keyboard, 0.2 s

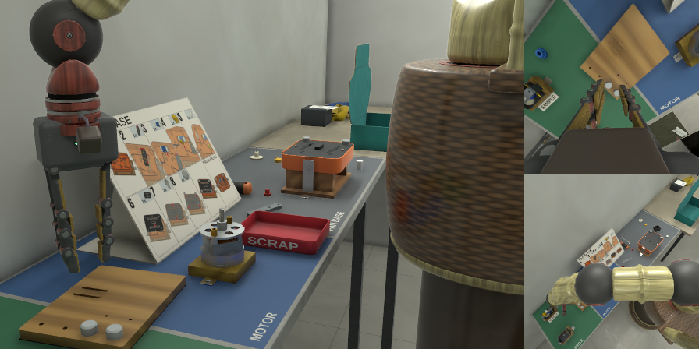R -234 287 654, -1 100 1, 85 0 53, 31. Base. Camera 414, 0 27 96, 100 0 0

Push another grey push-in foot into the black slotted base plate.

> f31 s14
